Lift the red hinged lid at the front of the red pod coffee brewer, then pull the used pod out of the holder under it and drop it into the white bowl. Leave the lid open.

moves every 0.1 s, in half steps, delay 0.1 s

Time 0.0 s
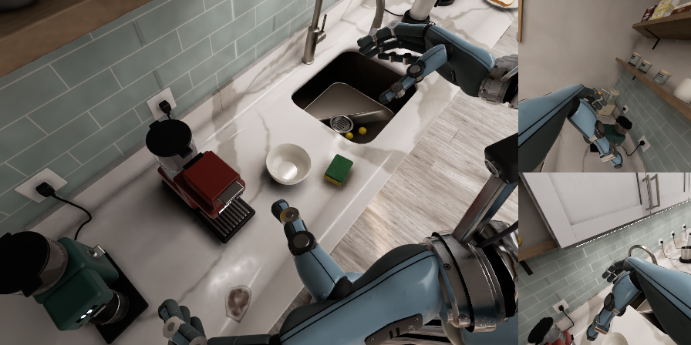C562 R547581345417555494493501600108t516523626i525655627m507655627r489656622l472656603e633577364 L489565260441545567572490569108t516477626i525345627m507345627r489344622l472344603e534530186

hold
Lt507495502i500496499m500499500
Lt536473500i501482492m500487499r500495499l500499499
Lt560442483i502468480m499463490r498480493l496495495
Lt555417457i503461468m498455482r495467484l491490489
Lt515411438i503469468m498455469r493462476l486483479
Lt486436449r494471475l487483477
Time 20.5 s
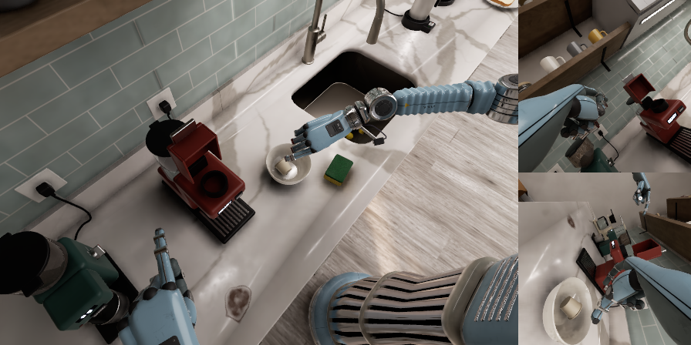C562 R530661356468588533417491444041t517545628i516635627m507568582r491563572l479560563e647609361 L461615262478589540543545422000t535381586i532333627m506438569r491442563l478443557e533580158

R525454485e527476509
R511480494
hold
hold
hold
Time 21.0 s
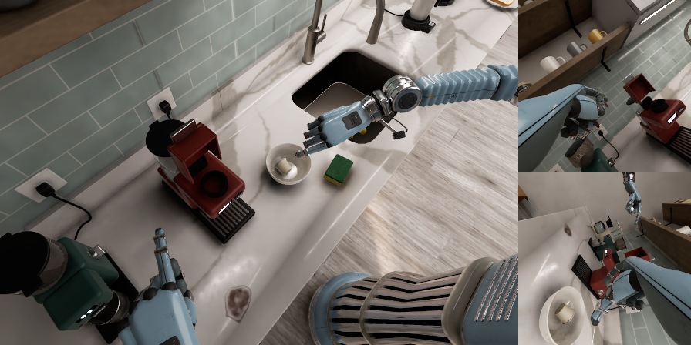C562 R533655354468589533418491444044t517543628i516637627m507569582r491563572l479560563e651606362 L461615262478589539543545422000t535381586i532333627m506438569r491442563l478443557e533580158

hold
hold
hold
hold
hold
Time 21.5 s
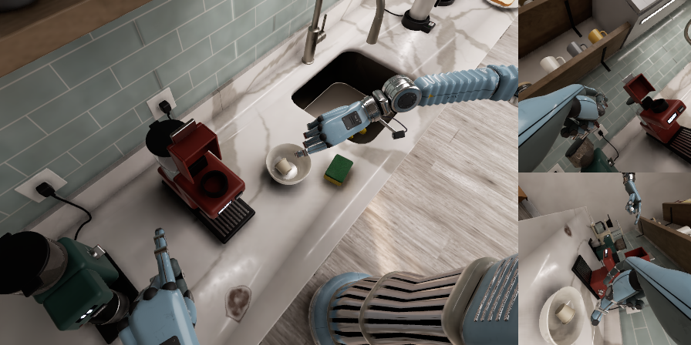C562 R533655354468589533418491444044t517543628i516637627m507569582r491563572l479560563e651606362 L461615262478589539543545422000t535381586i532333627m506438569r491442563l478443557e533580158

hold
hold
hold
hold
hold
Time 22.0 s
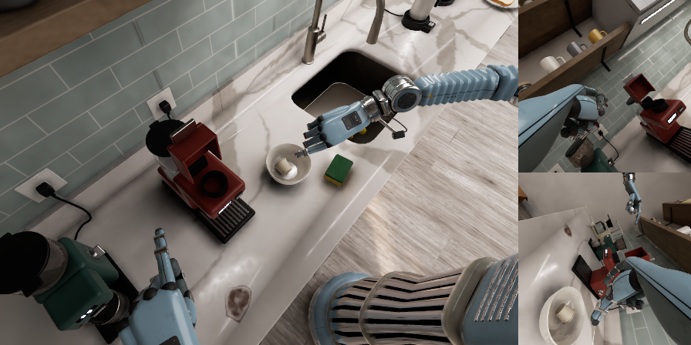C562 R533655354468589533418491444044t517543628i516637627m507569582r491563572l479560563e651606362 L461615262478589539543545422000t535381586i532333627m506438569r491442563l478443557e533580158

done
